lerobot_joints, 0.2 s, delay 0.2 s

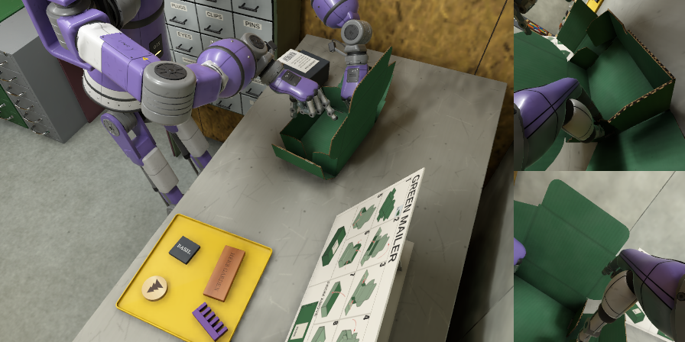R joints 103 19 -108 113 23 -85 109, 501 27 176, 35 4 -94, 94 -2 35, 71, tips 15 -12 123, 15 104 124, 6 43 74, -10 40 66. L joints 88 49 -99 74 117 -37 -84, 551 232 42, 32 9 -94, -12 99 6, 0, tips 8 -36 124, 18 -47 123, 7 -45 63, -10 -43 56. Torso joints 505. Base. Camera 799 -704 914, -35 53 -77, 87 50 -5
{"right_j1.pos": 102.9, "right_j2.pos": 19.4, "right_j3.pos": -108.2, "right_j4.pos": 113.3, "right_j5.pos": 22.6, "right_j6.pos": -84.7, "right_j7.pos": 109.2, "right_grip.pos": 74, "right_thumb_x.pos": 15.2, "right_thumb_y.pos": -12.5, "right_thumb_z.pos": 122.9, "right_index_x.pos": 14.9, "right_index_y.pos": 104.3, "right_index_z.pos": 124.1, "right_middle_x.pos": 5.9, "right_middle_y.pos": 43.4, "right_middle_z.pos": 74.4, "right_ring_x.pos": -10.0, "right_ring_y.pos": 40.1, "right_ring_z.pos": 65.8, "left_j1.pos": 87.6, "left_j2.pos": 49.4, "left_j3.pos": -98.6, "left_j4.pos": 74.0, "left_j5.pos": 116.9, "left_j6.pos": -36.7, "left_j7.pos": -84.5, "left_grip.pos": 0, "left_thumb_x.pos": 7.6, "left_thumb_y.pos": -36.5, "left_thumb_z.pos": 123.7, "left_index_x.pos": 17.5, "left_index_y.pos": -47.1, "left_index_z.pos": 122.9, "left_middle_x.pos": 6.6, "left_middle_y.pos": -44.6, "left_middle_z.pos": 63.1, "left_ring_x.pos": -9.9, "left_ring_y.pos": -42.9, "left_ring_z.pos": 55.8, "t1.pos": 505.4, "forward.pos": 0.0, "left.pos": 0.0, "turn_left.pos": 0.0}

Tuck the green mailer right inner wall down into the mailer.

{"right_j1.pos": 99.8, "right_j2.pos": 26.9, "right_j3.pos": -102.3, "right_j4.pos": 120.3, "right_j5.pos": 29.3, "right_j6.pos": -89.7, "right_j7.pos": 117.4, "right_grip.pos": 75, "right_thumb_x.pos": 15.2, "right_thumb_y.pos": -13.1, "right_thumb_z.pos": 122.2, "right_index_x.pos": 14.9, "right_index_y.pos": 105.3, "right_index_z.pos": 123.1, "right_middle_x.pos": 5.9, "right_middle_y.pos": 43.5, "right_middle_z.pos": 74.5, "right_ring_x.pos": -10.0, "right_ring_y.pos": 40.4, "right_ring_z.pos": 65.8, "left_j1.pos": 85.9, "left_j2.pos": 48.2, "left_j3.pos": -98.3, "left_j4.pos": 71.9, "left_j5.pos": 118.0, "left_j6.pos": -37.6, "left_j7.pos": -86.7, "left_grip.pos": 0, "left_thumb_x.pos": 20.0, "left_thumb_y.pos": -76.3, "left_thumb_z.pos": 103.3, "left_index_x.pos": 23.6, "left_index_y.pos": -20.1, "left_index_z.pos": 105.4, "left_middle_x.pos": 6.5, "left_middle_y.pos": -44.6, "left_middle_z.pos": 63.0, "left_ring_x.pos": -9.9, "left_ring_y.pos": -43.0, "left_ring_z.pos": 55.8, "t1.pos": 504.4, "forward.pos": 0.0, "left.pos": 0.1, "turn_left.pos": 0.0}
